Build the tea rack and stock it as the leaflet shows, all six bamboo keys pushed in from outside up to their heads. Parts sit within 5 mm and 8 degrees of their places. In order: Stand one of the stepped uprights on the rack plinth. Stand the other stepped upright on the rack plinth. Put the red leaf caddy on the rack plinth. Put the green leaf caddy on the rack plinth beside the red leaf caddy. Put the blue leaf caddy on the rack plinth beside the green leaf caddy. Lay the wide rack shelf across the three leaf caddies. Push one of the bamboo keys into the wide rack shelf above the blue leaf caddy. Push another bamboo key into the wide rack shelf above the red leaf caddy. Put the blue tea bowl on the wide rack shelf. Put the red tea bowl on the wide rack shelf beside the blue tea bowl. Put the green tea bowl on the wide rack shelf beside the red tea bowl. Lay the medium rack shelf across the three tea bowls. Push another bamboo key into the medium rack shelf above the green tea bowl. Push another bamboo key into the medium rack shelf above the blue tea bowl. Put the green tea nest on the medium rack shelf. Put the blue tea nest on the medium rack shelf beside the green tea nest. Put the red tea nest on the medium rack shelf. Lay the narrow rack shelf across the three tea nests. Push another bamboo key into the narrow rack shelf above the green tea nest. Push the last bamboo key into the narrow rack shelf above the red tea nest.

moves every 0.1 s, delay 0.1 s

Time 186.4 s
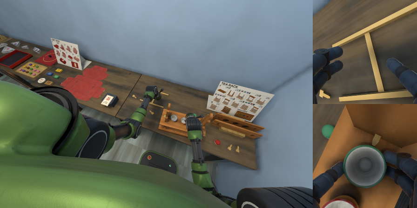C560 R575700323543590509525498403051t500465646i512534646m488532646e558655215 L500713405495574567565554446063t500541645i512460647m488460647e464649295

Ri500505500
Rt500497500
Rt500499500
Ri500501500
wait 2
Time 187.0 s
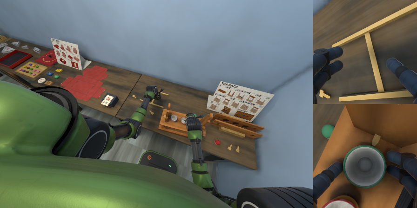C560 R575700323543590509525498403063t500459646i512540646m488540646e558655215 L500713405495574567565554446063t500541645i512460647m488460647e464649295

R499494499
R499483499
R500474499
R500471499
R500477499
